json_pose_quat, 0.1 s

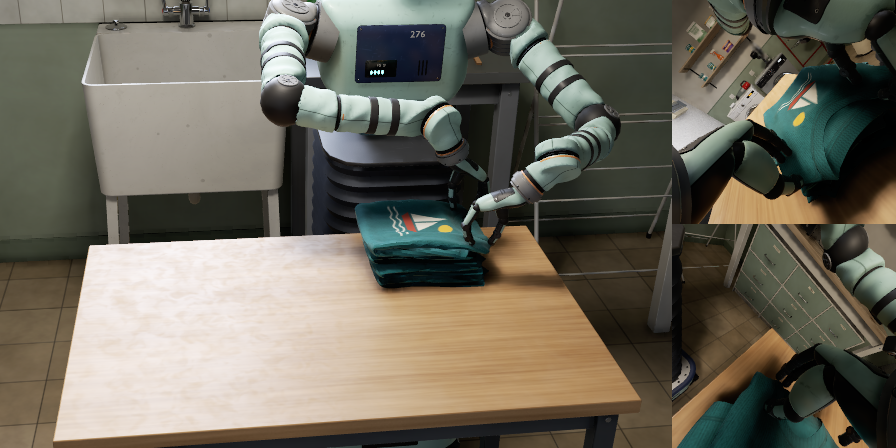R 377 90 85, -1 -14 -99, 0 99 -14, 27, tips 12 19 105, 18 59 106, 3 59 105. L 514 90 84, 0 -15 -99, 0 99 -15, 27, tips 12 -20 104, 18 -59 105, 3 -59 105. Base. Camera 2077 -398 941, -88 12 -46, 13 99 2
{"right": {"position": [0.377, 0.090, 0.085], "rotation": [0.003, -0.002, -0.997, 0.072], "gripper": 0.027, "thumb": [0.012, 0.019, 0.105], "index": [0.018, 0.059, 0.106], "middle": [0.003, 0.059, 0.105]}, "left": {"position": [0.514, 0.090, 0.084], "rotation": [0.001, -0.001, -0.997, 0.077], "gripper": 0.027, "thumb": [0.012, -0.020, 0.104], "index": [0.018, -0.059, 0.105], "middle": [0.003, -0.059, 0.105]}, "base": [0.000, 0.000, 0.000]}

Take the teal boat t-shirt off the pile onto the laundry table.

{"right": {"position": [0.376, 0.094, 0.084], "rotation": [0.000, -0.002, -0.996, 0.090], "gripper": 0.032, "thumb": [0.012, 0.017, 0.105], "index": [0.018, 0.063, 0.106], "middle": [0.003, 0.063, 0.105]}, "left": {"position": [0.514, 0.093, 0.084], "rotation": [0.001, -0.001, -0.995, 0.096], "gripper": 0.032, "thumb": [0.012, -0.016, 0.104], "index": [0.018, -0.062, 0.105], "middle": [0.003, -0.062, 0.105]}}
